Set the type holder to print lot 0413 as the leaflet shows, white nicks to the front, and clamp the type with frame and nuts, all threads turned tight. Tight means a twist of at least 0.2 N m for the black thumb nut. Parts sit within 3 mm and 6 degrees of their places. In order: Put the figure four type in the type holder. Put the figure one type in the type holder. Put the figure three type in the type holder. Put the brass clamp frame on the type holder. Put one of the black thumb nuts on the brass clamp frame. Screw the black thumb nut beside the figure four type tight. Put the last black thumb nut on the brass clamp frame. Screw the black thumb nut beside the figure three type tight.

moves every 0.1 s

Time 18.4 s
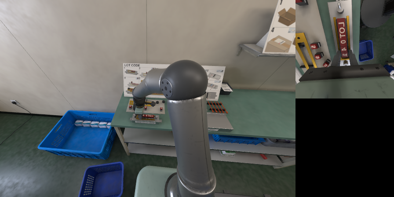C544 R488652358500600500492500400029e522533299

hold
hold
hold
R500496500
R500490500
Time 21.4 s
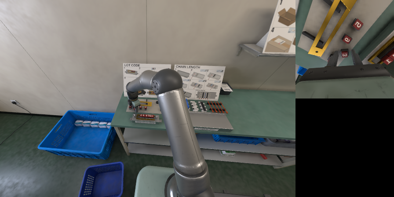C544 R475659380500600500559500419042e517549319

R500500500500500500460
R500500500500500500460
R500500500500500500460
hold
R500499500
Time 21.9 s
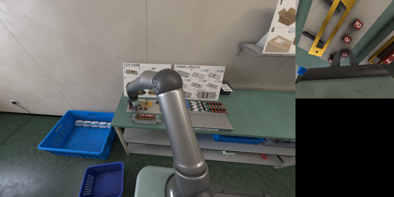C544 R475659380500600500559500419025e517549319

R500494500
R500486500500501500500
R500472500500504500500
R501462497500509500500
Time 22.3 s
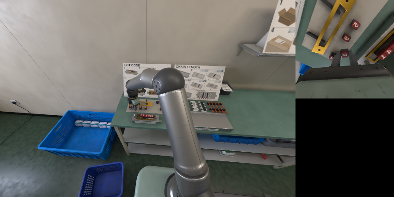C544 R475653380500600500556500417025e518546316

R506462485500520500500
R511470473500530500500
R514483464500533500500
R514495461499532500500
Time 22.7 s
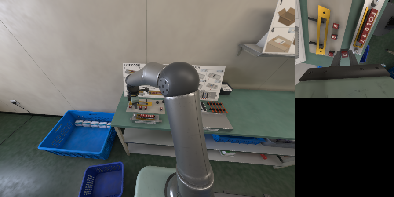C544 R479640369500600501520501402025e521535303

R513503467499525500500e501486474
R510507476499516499500
R505509487500508499500
R502508496500503500500
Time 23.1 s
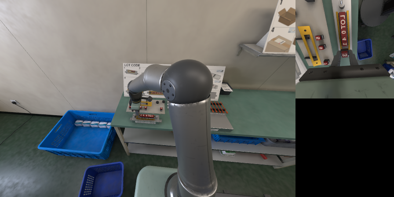C544 R484642358500600500493500400025e521531295

R500505500
hold
hold
hold
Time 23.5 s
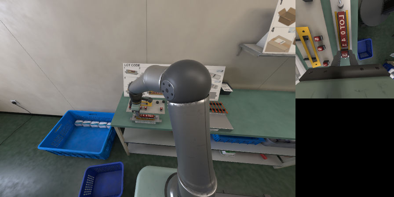C544 R484643358500600500492500400025e521532296

R500503500
R500507499
R500510499
R501511500500499500500
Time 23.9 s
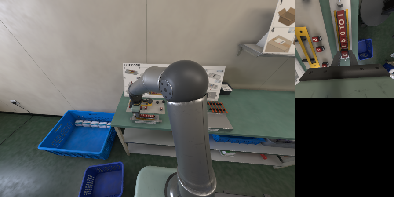C544 R484646358500600500492500400025e521532297

R501511500
R501510500
R500509500
R500507500
